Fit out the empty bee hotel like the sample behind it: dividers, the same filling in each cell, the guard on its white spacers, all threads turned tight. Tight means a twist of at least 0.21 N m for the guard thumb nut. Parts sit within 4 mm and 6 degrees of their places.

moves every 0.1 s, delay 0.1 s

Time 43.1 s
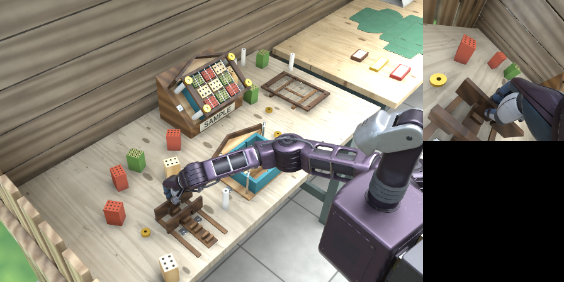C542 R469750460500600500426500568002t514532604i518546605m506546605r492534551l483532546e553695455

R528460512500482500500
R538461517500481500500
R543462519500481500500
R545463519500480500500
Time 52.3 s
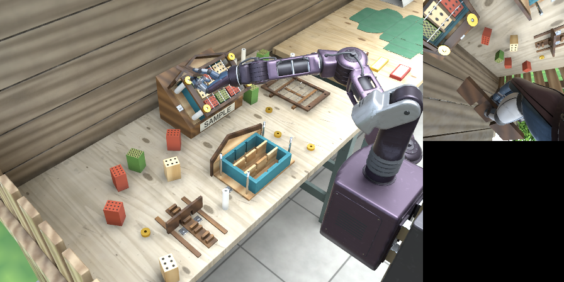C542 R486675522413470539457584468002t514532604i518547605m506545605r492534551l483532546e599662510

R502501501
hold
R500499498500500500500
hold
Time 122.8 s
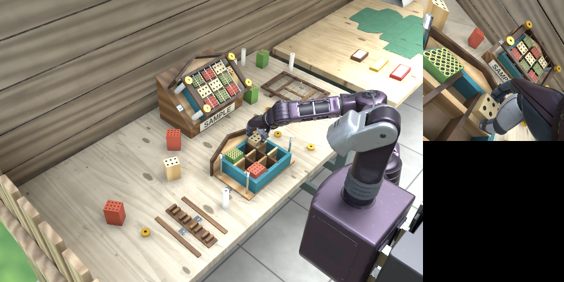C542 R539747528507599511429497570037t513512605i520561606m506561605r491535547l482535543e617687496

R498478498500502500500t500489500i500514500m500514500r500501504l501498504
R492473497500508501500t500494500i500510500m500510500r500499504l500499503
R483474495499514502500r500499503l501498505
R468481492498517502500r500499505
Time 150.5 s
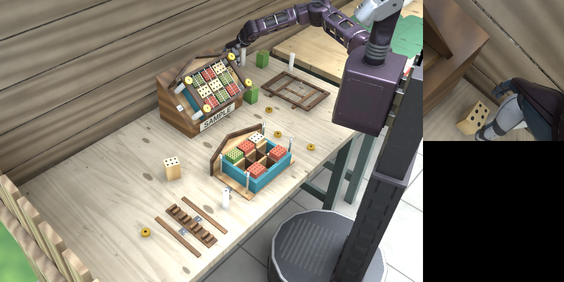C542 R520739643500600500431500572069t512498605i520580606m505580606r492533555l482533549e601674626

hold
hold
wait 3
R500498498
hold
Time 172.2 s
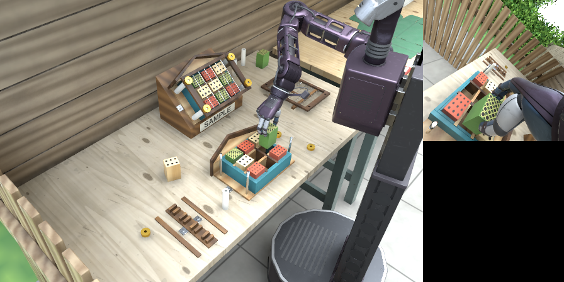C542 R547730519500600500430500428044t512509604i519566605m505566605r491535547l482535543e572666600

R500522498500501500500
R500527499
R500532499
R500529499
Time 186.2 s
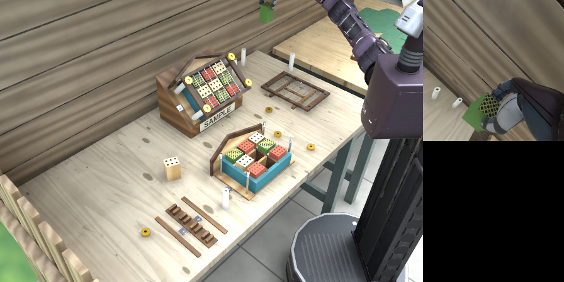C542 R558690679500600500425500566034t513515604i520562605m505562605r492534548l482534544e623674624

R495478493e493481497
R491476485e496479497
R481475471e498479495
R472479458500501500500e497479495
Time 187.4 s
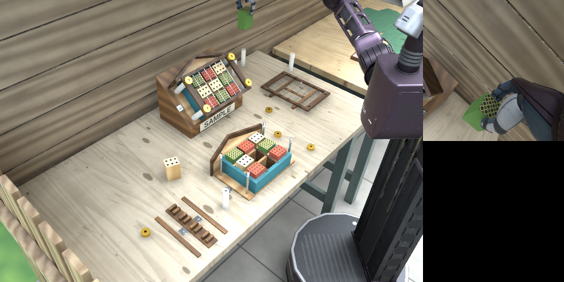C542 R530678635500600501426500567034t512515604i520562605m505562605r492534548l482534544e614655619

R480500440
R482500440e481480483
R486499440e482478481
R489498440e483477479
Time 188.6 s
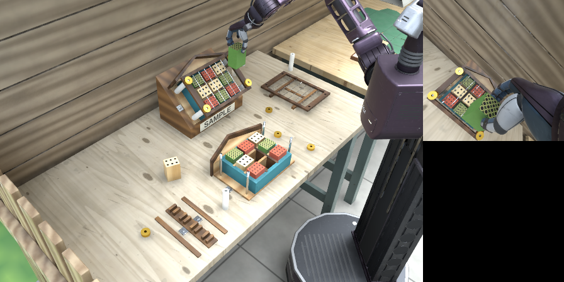C542 R521678563500600500427500568034t512515604i520562605m505562605r492534548l482534544e593629590

R516499440499501500500e496478458
R518499441e500478454
R520499442e502481455
R522499442500500500500e502486457
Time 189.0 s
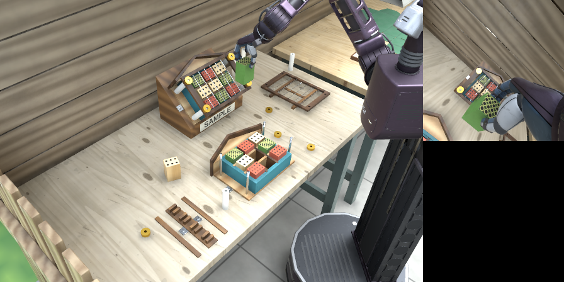C542 R527678540500600500428500569034t512515604i520562605m505562605r492534548l482534544e592620573

R524499443e501490461
R526500444
R527502444
R527511447500501500500
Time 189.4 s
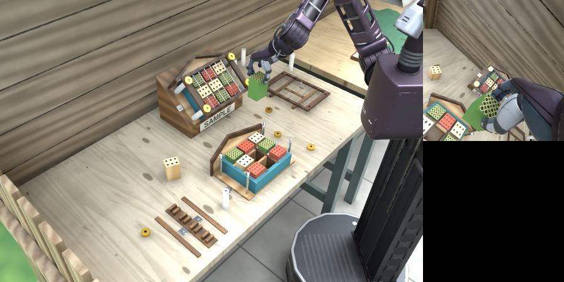C542 R537678518500600500428500569034t512515604i520562605m505562605r492534548l482534544e592615556

R524525453
R517540466
R510551481e478518480
R504558492e465529493
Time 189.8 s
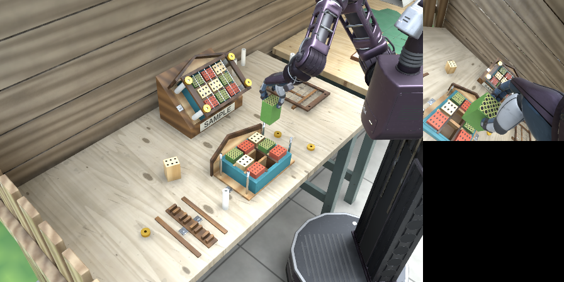C542 R545689501500600501429499570034t512515604i520562605m505562605r492534548l482534544e591616540

R501560497e459538499
R500560499e460542499
R501559500e462546500
R502551500e469543500
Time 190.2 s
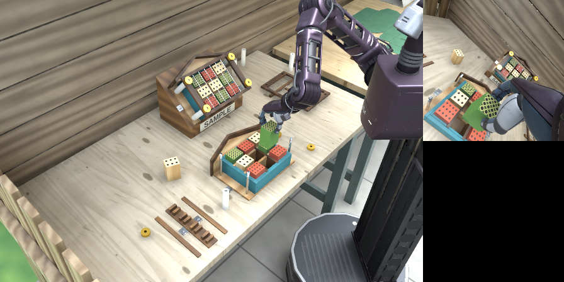C542 R545713500500600500429500570034t512515604i520562605m505562605r492534548l482534544e576630538

R501539500e479533499
R501524500e489519498
R501511499
hold
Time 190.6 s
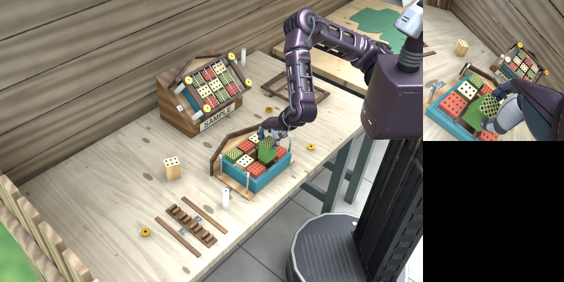C542 R545727500500600500429500570034t512515604i520562605m505562605r492534548l482534544e567643537

hold
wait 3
R501500501
hold
hold
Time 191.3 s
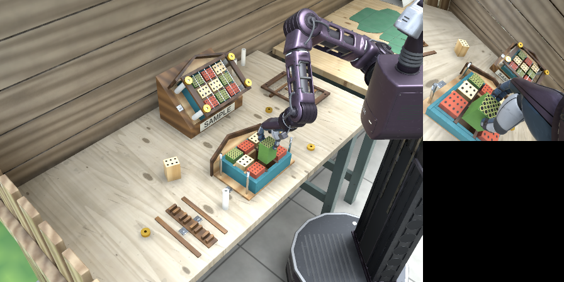C542 R545728500500600500429500570034t512515604i520562605m505562605r492534548l482534544e566644537

hold
R502509500500500499500
R503519500500499499500e493515499
R503523500e491520498
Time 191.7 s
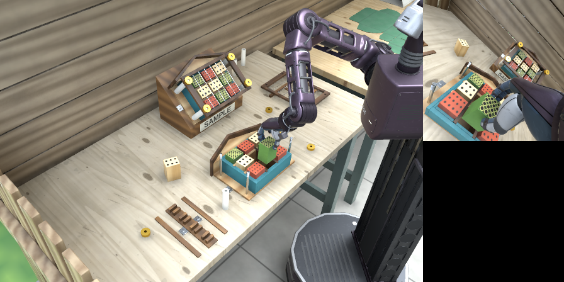C542 R546729500500600500429500570034t512515604i520562605m505562605r492534548l482534544e566644537

R501522499e492519498
R501526499e492522496
R501531499e491527496
R501529500
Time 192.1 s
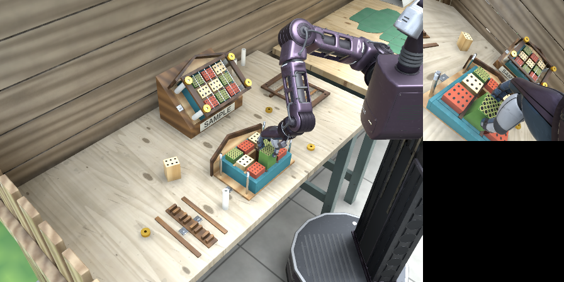C542 R546738500501600500428501569034t512515604i520562605m505562605r492534548l482534544e563653536

R501521499
R501510499
hold
R501500500
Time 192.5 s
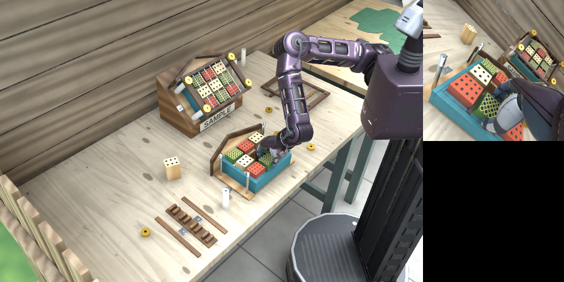C542 R546747500501600500428501569034t513515604i520562605m505562605r492534548l482534544e561660535

hold
hold
R501500499t501510499i500496500m500495499
R501501499t500501500i500500501m500499500
Rt500498500i500502500m500502500
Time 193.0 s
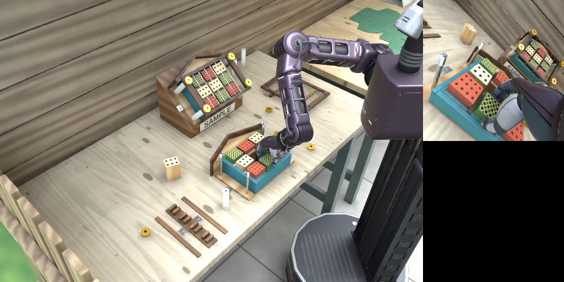C542 R546748500501600500428501569034t513515604i520562605m505562605r492534548l482534544e560660535

R501498500t500496500i500504500m500504500
R501488500t500490500i500510500m500511500r500500502l500500501
R500478499500498500500t500483499i500517499m500518499r500498502l500500503
R496474496500491500500t500487500i500513500m500514500r500499505l500499503
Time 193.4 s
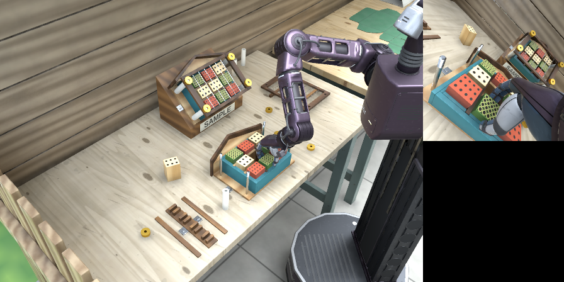C542 R546745500501600500428501569048t512509605i520569606m505569606r492534549l482534544e561659535

R490476491500485500500t500493500m500507500r500500503l501498503
R479482484500481500500m500501500r500500502l501499502
R470488477500480500500r500500502l500499502
R464493475500479500500
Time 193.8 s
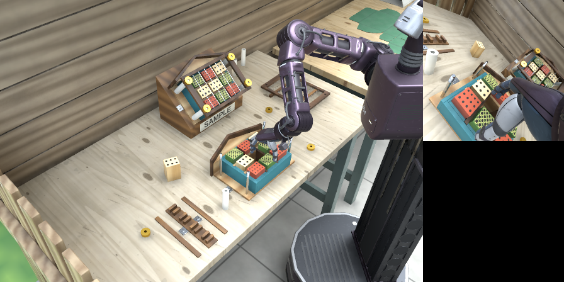C542 R540736496501600500415501553069t512498605i520580606m505580605r492533552l482532548e562653538

R462496476500479501500l500500501
R460498479499479501500r500500501l500501501
R460498483499479501500
R460498488499479501500r500501501e493520511
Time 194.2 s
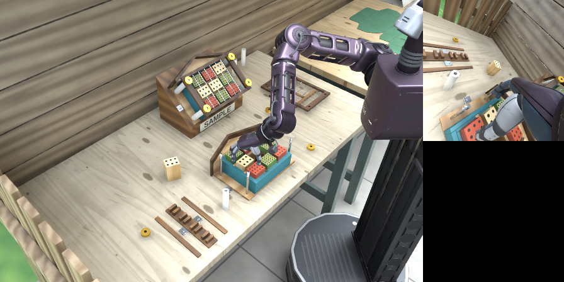C542 R525735487501600501404501527069t512498605i520580606m505580605r492533554l482532549e561656538

R460498492499479501500l500500501e491528516
R459498497499480501500e492528516
R457498501499480501500
R456498505499479501500
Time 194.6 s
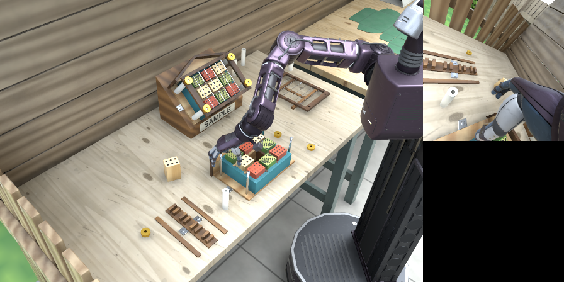C542 R508734484501600500400501499069t512498605i520580606m505580605r492534555l482533550e558665542

R456499508499479501500
R458502509500479501500
R463507509500481501500
R475513507499488501500
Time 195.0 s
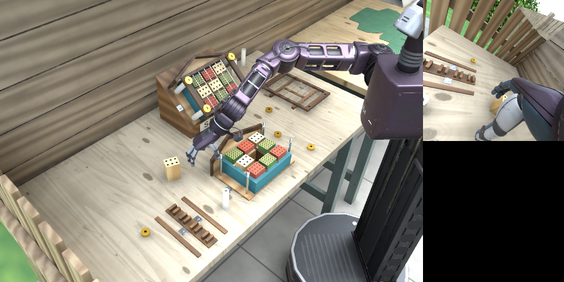C542 R491734488501600501404501471069t512498605i520580606m505580605r492534555l482533550e557673544

R486517504499494501500
R494513502
R499506500
hold
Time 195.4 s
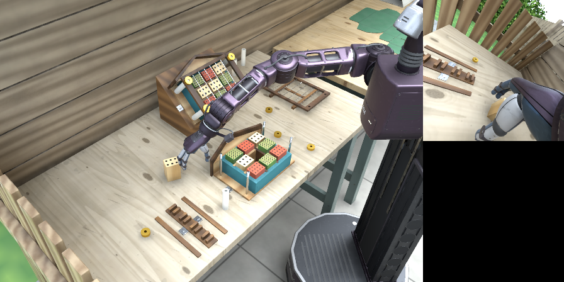C542 R485739489500600500407500463069t512498605i520580606m505580605r492534555l482533550e557681542

hold
hold
B504498500
B516494498
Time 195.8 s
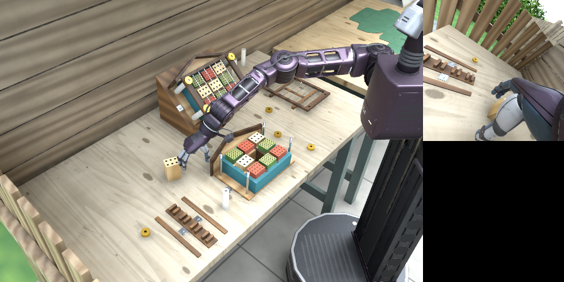C542 R485739489500600500407500463069t512498605i520580606m505580605r492534555l482533550e557681542

B530489496
B540485495
B542484496
B535486497
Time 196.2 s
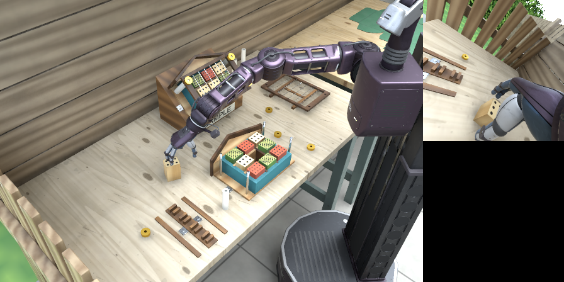C542 R472740496500600500407500464069t512498605i520580606m505580605r492534555l482533550e546682546

B519492498
hold
hold
hold
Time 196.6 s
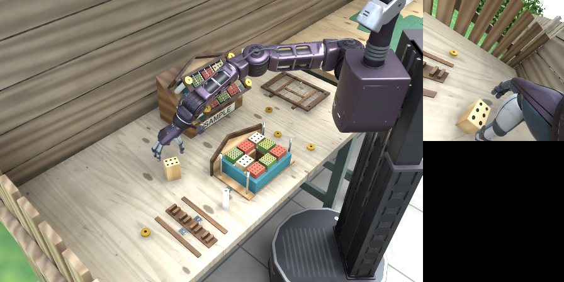C542 R465739499500600499407500464069t512498605i520580606m505580605r492534555l482533550e537681551

hold
hold
hold
hold
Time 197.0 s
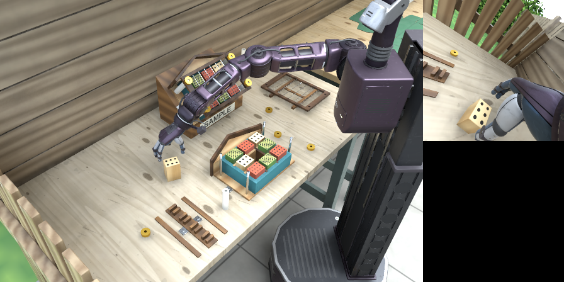C542 R465740499500600499407500464069t512498605i520580606m505580605r492534555l482533550e537682550

hold
hold
hold
R500496499
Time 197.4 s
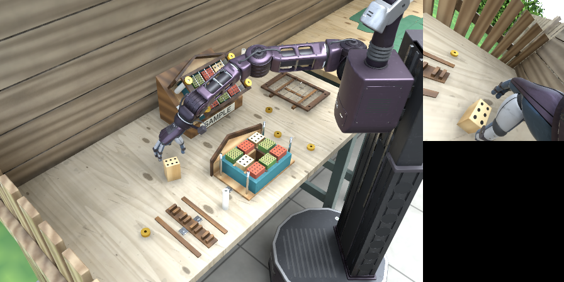C542 R465740499500600500407500464069t512498605i520580606m505580605r492534555l482533550e537681551

R500493499
R500499499
R501508499
R501510499
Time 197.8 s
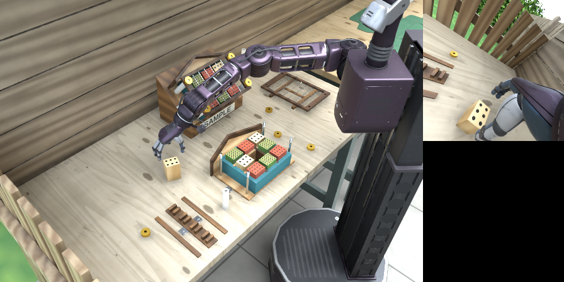C542 R465739499500600500407500464069t512498605i520580606m505580605r492534555l482533550e537681550

hold
hold
hold
hold
R501507500501500500500t500504500i500497500m500495500
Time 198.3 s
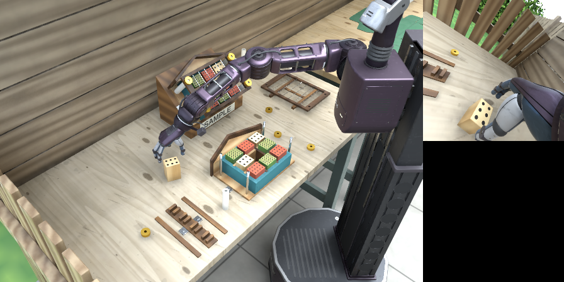C542 R465741499500600500407500464069t512498605i520580606m505580605r492534555l482533550e537683550

R501515500
R501519499t500504500i500497500m500495500
R501517499500499500500t500504500i500497500m500495500
R501510499t500504500i500497500m500495500
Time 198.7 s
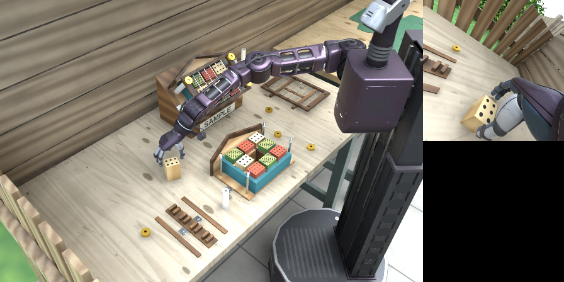C542 R464747499500600500407500464061t513503605i520577606m505575605r492534555l482533550e538686548

Rt500504500i500497500m500495500
R501500500t500504500i500497500m500495500
Rt500504500i500497500m500495500
Rt500504500i500497500m500495500
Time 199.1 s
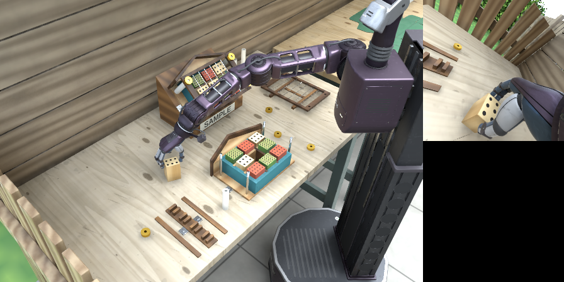C542 R464749499500600500407500463051t513507605i520573606m505569605r492534555l482533550e538688548

Rt500504500i500497500m500498500
Rt500499500i500496500m500501500
hold
Ri500496500
R501497499i500495500m500499500
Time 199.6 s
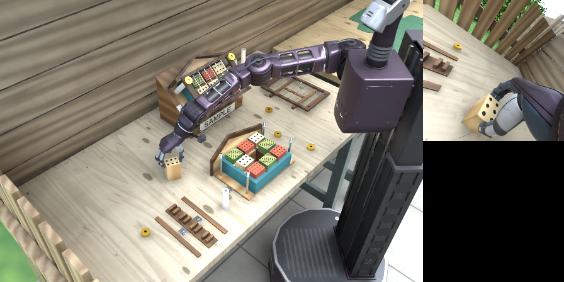C542 R464749499500600500407500463048t513508605i520569606m505569606r492534555l482533550e538688548

R501487499
R501474499500498500500t500507499i500498499m500497499
R502459501500496500500t501515499i499496499m500494499r500500498l501500498
R506449502500494500500t501521497i499492498m500490497
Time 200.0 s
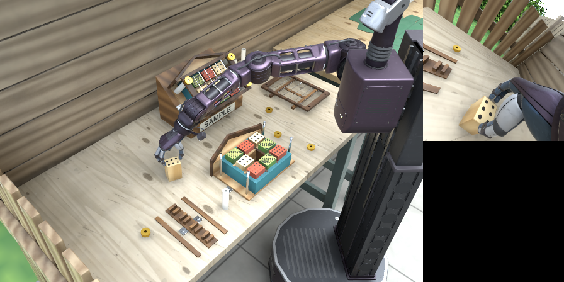C542 R464744499500600500407500463045t513508605i520565606m505567605r492534555l482533550e538685549

R515448507500493500500t501518497i499491499m500490498r500500497e500464529
R519459510500493500500t499501501i501497501m500497501r500500502l500500501e502468532
R514480508t499497502i501498501m500499502e502482520
Rt499497502i501498501m500498502
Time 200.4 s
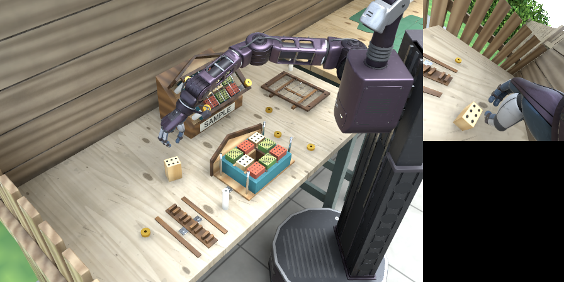C542 R468727501499600500410500456017t514527602i519557604m505558603r492534553l483533548e537673559

R501501498t500502501i500495500m500496501
Rt500504500i500495500m500495500
Rt500504500i500495500m500495500
Rt500505500i500495500m500494500
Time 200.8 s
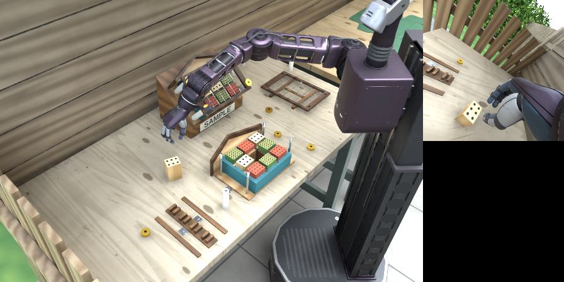C542 R470724502500600500411500454018t513524605i520554605m505556606r492534555l482533550e538671560

Ri500495500m500495500
Rt500504500i500495500m500494500
Rt500505500i500495500m500494500
Rt500505500i500494500m500494500
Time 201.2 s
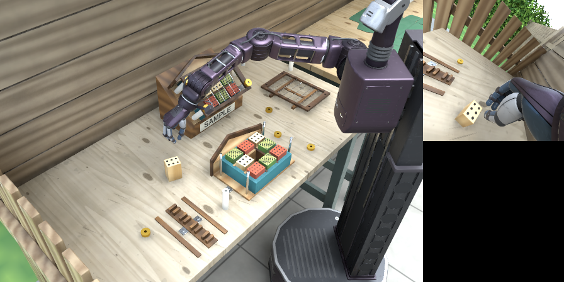C542 R470724502500600500411500454006t513529605i520548606m505548606r492534556l482533550e538671560

R499504498500501500500t500488500i500512500m500514500
R495512495500502500500t500474500i500528500m500528500
R491524493500504500500t500467500i502532500m500534500
R490533492500505501500i499523499m500523499
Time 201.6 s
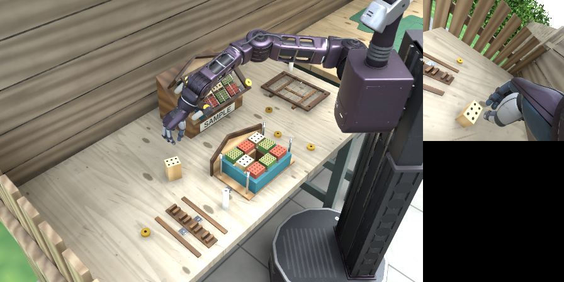C542 R469726502500600500411500455020t513523605i520555606m505557606r492534556l482533550e537673559

R492535493500504501500i499512499
R496528496
R499517499
R501507500
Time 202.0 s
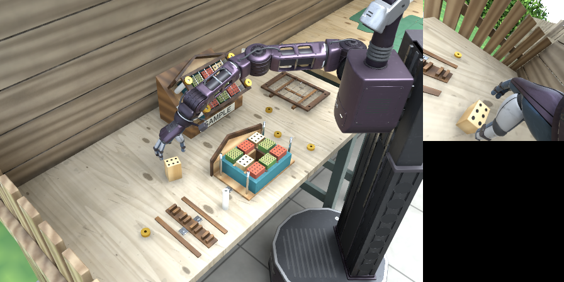C542 R465739499500600500409500459067t513499605i520579606m506579605r492534556l482533550e537682552

hold
hold
hold
R501507499t500504500i500496500m500495500
R501515499500501500500
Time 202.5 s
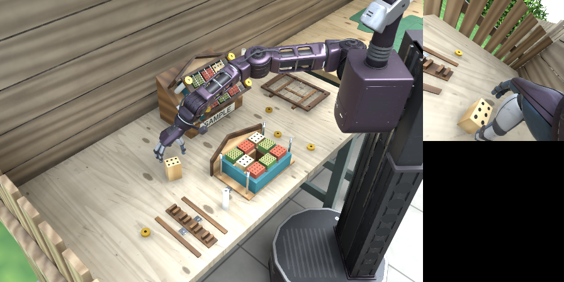C542 R465741499500600500409500459068t513498605i520580606m506580605r492534556l482533550e537683552

R501520499m500495500
R501517499t500503500i500496500m500495500
R501511498t500503500m500495500
Rt500503500i500496500m500495500
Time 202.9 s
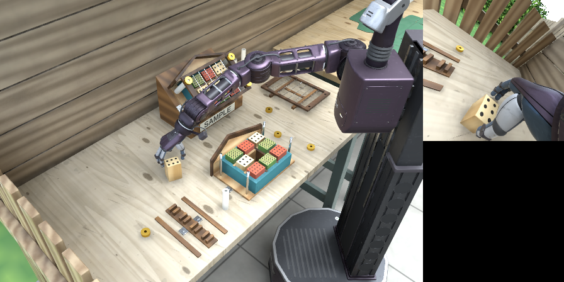C542 R465748499500600500408500460059t513503605i520575606m505574605r492534556l482533550e538688550

Rt500503500i500496500m500495500
Rt500503500i500496500m500495500
Rt500503500i500496500m500495500
Rt500503500i500496500m500499500
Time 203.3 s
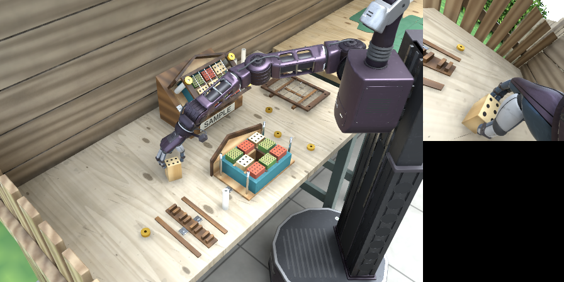C542 R465749499500600500408500460052t513506605i520571606m505569605r492534556l482533550e538688549

Rt500504500i500496500m500501500
Rt500499500i500495500
Rt499500500i500499500m500499500
R502497500t500507499i500496499m500495499r500500499
